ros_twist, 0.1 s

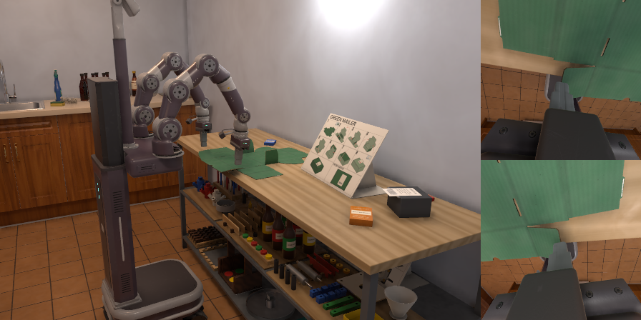R 390 -193 64, -4 11 -99, -1 -99 -11, 0. L 390 194 63, -4 -11 -99, 0 -99 11, 0. Base. Camera -478 -1796 602, 46 84 -28, 88 -48 -1

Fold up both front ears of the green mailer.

right_twist: {linear: {x: 0.009, y: -0.035, z: -0.125}, angular: {x: 0.40, y: -0.04, z: 0.00}}
right_gripper: {position: 0.000}
left_twist: {linear: {x: -0.001, y: 0.028, z: -0.119}, angular: {x: -0.34, y: -0.02, z: 0.00}}
left_gripper: {position: 0.000}
cmd_vel: {linear: {x: 0.000, y: 0.000}, angular: {z: 0.00}}
